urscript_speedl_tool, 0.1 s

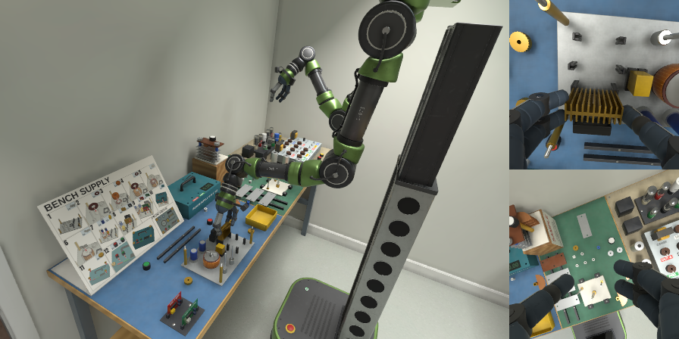R 134 313 1385, -31 93 20, 67 6 74, 42, tips 0 -30 145, 12 29 147, -12 29 146. L -51 676 827, 0 100 1, -46 1 -89, 53, tips 0 35 145, 12 -35 147, -12 -35 147. Base. Camera 1556, 4 46 89, 100 -9 0

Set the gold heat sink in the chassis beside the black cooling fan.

speedl(in_tool([0.000, 0.000, 0.000, 0.00, 0.00, 0.00]), a=5) # right
rq_move(171) # right
set_thumb([0.000, 0.000, 0.000]) # right
set_index([0.000, 0.000, 0.000]) # right
set_middle([0.000, 0.000, 0.000]) # right
speedl(in_tool([0.000, 0.000, 0.055, 0.00, 0.00, 0.00]), a=5) # left
rq_move(178) # left
set_thumb([0.000, 0.000, 0.000]) # left
set_index([0.000, 0.000, 0.000]) # left
set_middle([0.000, 0.000, 0.000]) # left
set_base([0.000, 0.000, 0.00])
